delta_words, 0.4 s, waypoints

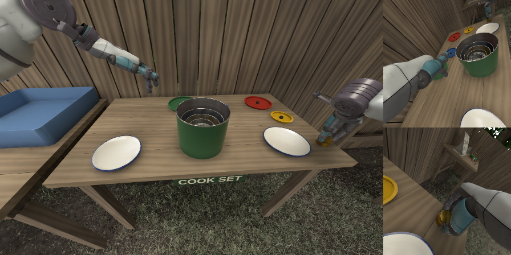R 613 394 418, 2 100 1, 96 -2 26, 37, tips 20 23 153, 33 80 155, 9 80 154. L -211 195 445, -1 100 0, -72 0 -69, 0, tips 73 -128 91, 30 -112 155, 6 -160 147. Base. Head -4 39. Camera 435, 0 63 78, 100 0 0

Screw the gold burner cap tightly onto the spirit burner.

R down 4 near 2 cw 11 close 15t504526494i498487496m500489496 L right 1 down 1 away 1 tipaway 0t500500500i500500500m500500500 B500500500 E498500
